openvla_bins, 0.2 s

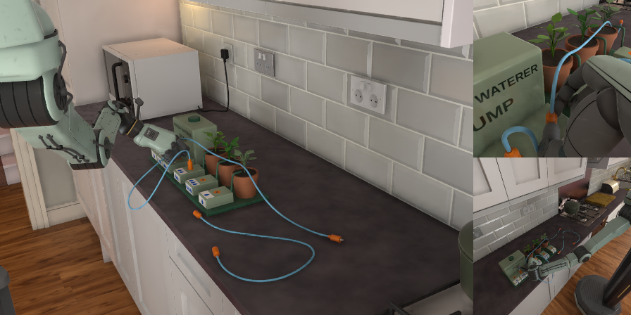R -191 -6 1769, 40 56 73, 81 16 -57, 2, tips 22 41 128, 26 69 131, 8 54 75, -14 52 67. Base. Camera 711, -6 -92 -38

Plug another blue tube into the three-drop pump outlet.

128 129 128 129 141 134 1 128 131 126 129 125 126 128 128 128 128 128 128 128 128 128
